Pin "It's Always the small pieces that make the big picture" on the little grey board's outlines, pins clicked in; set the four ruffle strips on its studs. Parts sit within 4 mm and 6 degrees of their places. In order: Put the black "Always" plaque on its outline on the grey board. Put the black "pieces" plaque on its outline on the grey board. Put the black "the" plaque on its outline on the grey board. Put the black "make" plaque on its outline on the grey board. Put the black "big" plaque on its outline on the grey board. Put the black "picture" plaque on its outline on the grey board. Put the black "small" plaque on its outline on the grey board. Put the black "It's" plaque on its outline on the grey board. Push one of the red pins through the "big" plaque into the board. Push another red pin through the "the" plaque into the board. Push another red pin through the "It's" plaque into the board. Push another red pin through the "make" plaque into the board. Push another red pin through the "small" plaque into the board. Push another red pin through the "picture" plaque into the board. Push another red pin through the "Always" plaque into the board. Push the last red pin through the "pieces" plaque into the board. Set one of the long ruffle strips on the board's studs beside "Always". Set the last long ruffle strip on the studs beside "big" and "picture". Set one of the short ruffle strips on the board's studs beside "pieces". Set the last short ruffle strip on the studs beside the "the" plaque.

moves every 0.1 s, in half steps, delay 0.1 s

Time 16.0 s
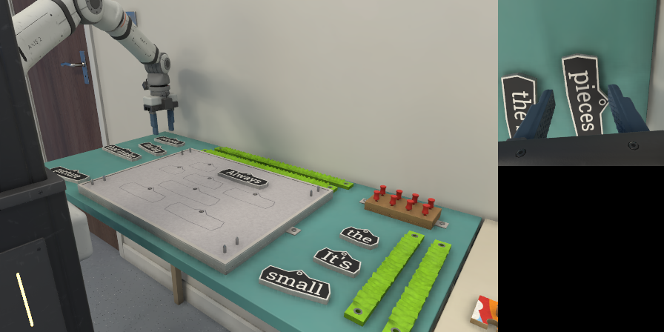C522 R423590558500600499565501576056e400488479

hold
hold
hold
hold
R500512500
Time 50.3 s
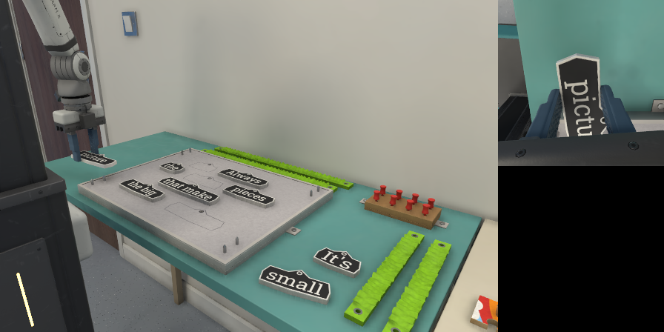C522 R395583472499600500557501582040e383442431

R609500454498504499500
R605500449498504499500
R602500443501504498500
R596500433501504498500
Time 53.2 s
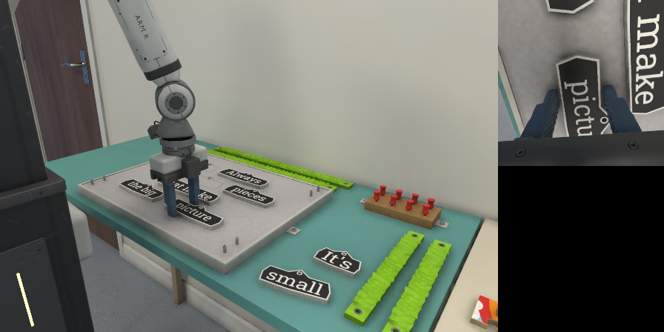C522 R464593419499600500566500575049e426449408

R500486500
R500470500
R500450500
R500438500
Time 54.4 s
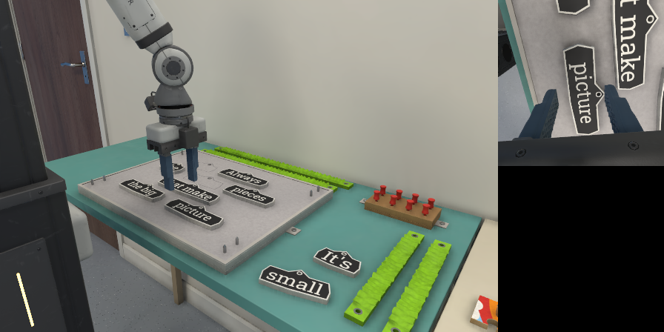C522 R464578419499600500566500575049e413442404

B488500496
B481500493
B475501489
B469501487
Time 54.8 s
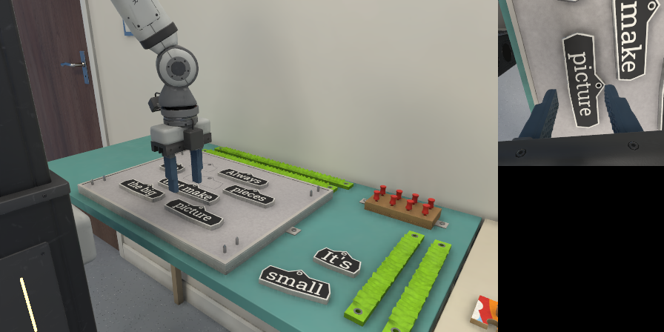C522 R468577415500600500566500575049e417442401

B464501486
B459501486
B455501485
B452502484
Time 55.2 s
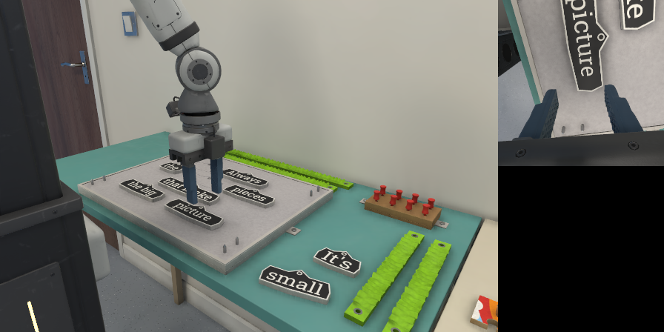C522 R479577402500600500569500573049e428442389

B451502483
B450502484
B449503486
B450503487
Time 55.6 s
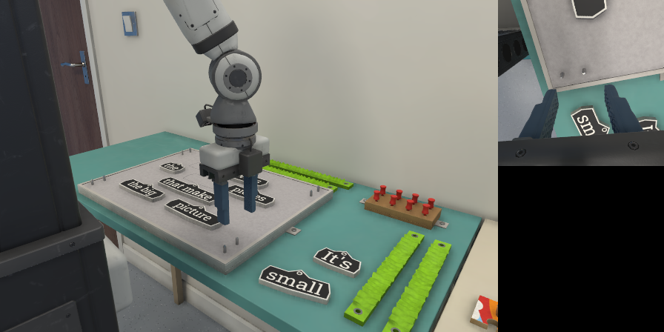C522 R495577383500600500573500569049e444442373

B452503489
B454503491
B458504493
B462504493
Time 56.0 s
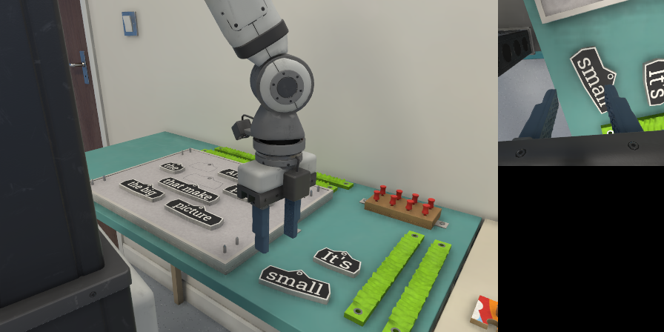C522 R510578363500600500576500565049e458442356

B467504496
B472505501
B478505503
B485506505
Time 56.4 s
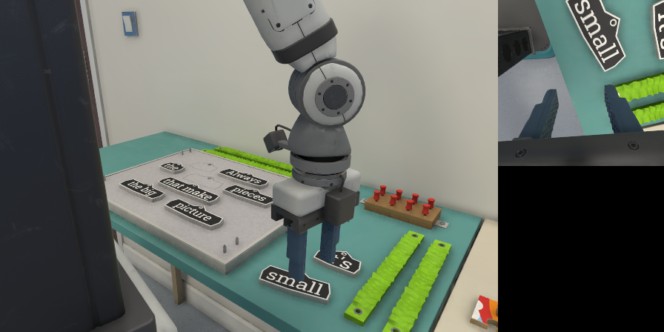C522 R521578349499600501578500562049e468442344

B491506506
hold
hold
hold
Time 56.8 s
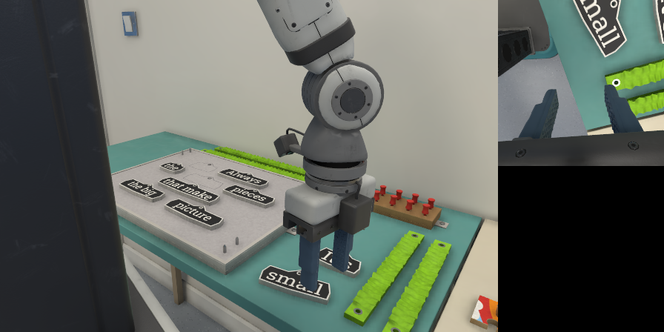C522 R523578346500600500578500562049e470442341

hold
hold
R491498516500494500507 B500500500
R480498535500488500500
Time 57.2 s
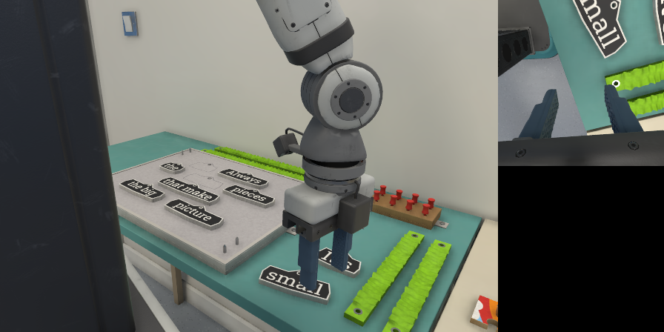C522 R523578346500600500578500562049e470442341

R469498558500478500500
R462502571500468500500
R459514576500464500500
R461530572500464500500
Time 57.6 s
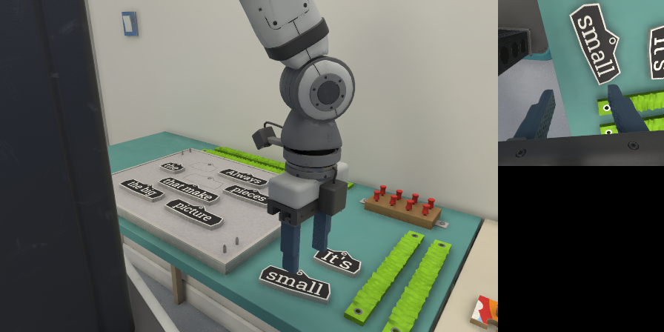C522 R517577357500600500568500574056e467441345

R472548553501470503500
R483560534501478503500
R493552517
R496536507501496498500
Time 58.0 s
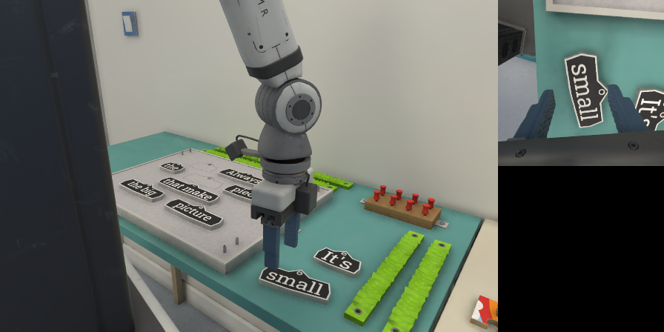C522 R511586368499600499550501587056e472444353

R499518502
R500506500
hold
hold
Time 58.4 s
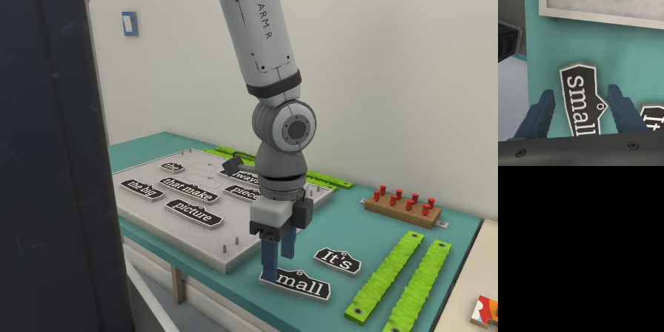C522 R510591369500600500548500588056e477447356

R498510499
R496522500
R496526500
R498522499
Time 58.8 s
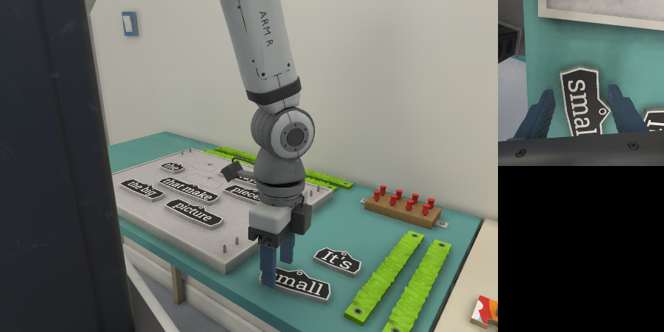C522 R510594369499600500548500588056e479448356

R498516499
R500510500
hold
hold
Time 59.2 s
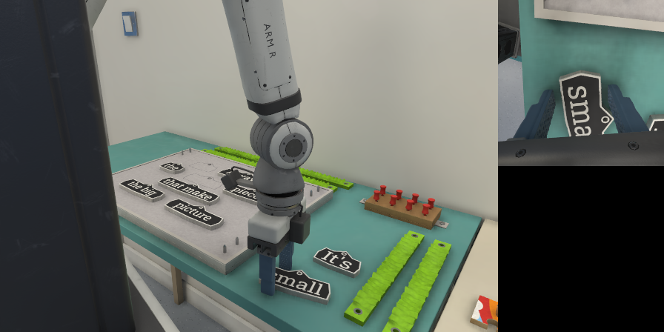C522 R510597369499600500548500588056e482450358

R500500500500500500478
hold
hold
hold
hold
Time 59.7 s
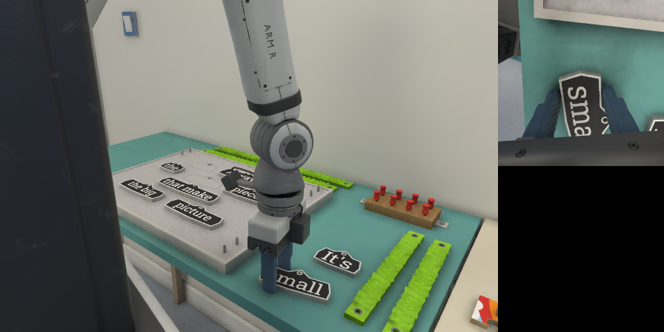C522 R510598369499600500548500588041e482451358

hold
R500496500
R499478502
R495458509
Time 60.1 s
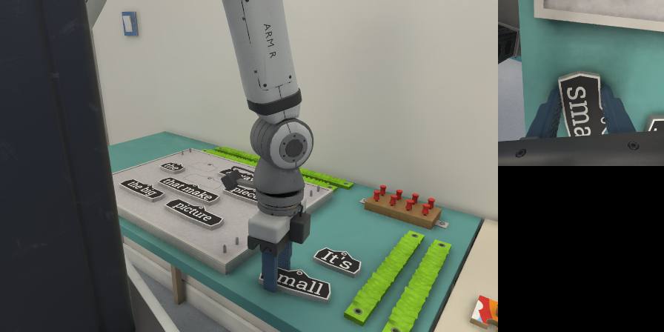C522 R510597369499600500548500588040e482450358

R483444534500502500500
R469442563500504500500
R458454586499506502500
R452470597501506503500
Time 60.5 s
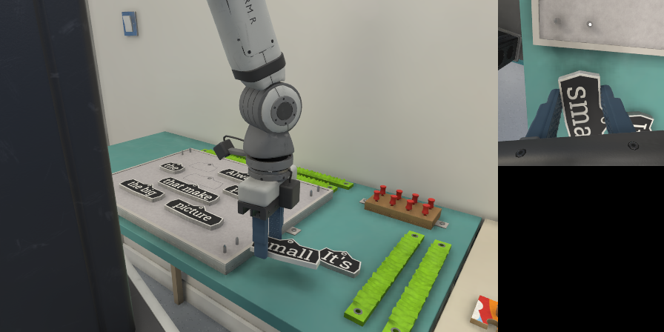C522 R505586378500600500550500586040e470444357

R451486603502508501500
R450492605502508501500
R449498606502508501500
R450500605502506501500
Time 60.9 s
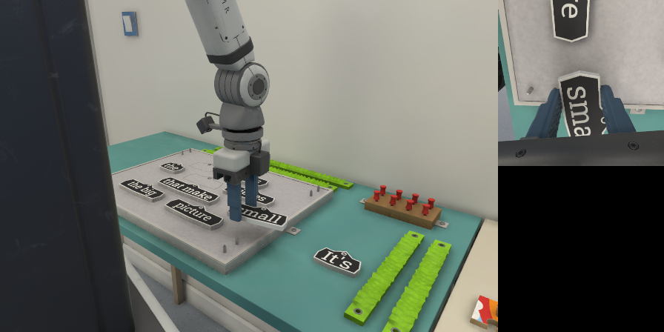C522 R495582399500600499555501584040e462443365

R450500605502506501500
R450500605502508501500
R450500605502508501500
R450502605502508501500
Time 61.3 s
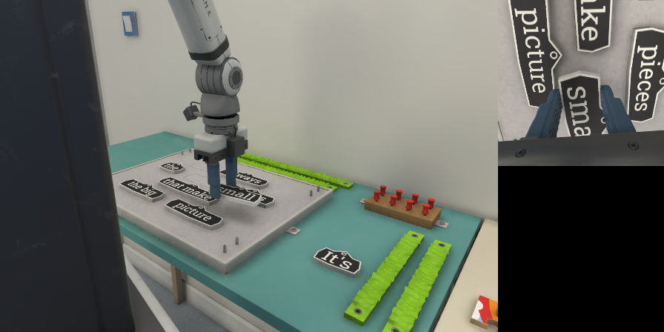C522 R484582421500600499559501581040e457446376

R450502605500508500500
R450502605500508500500
R450504605502506501500
R452506601502506501500
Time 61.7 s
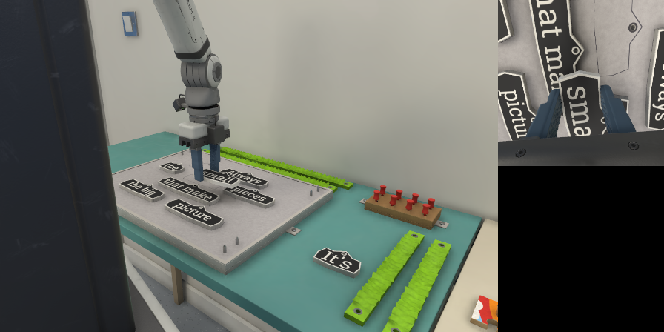C522 R474583443500600499563501577040e452450388

R456516590502506501500
R462524575502506501500
R477528549
R491526525
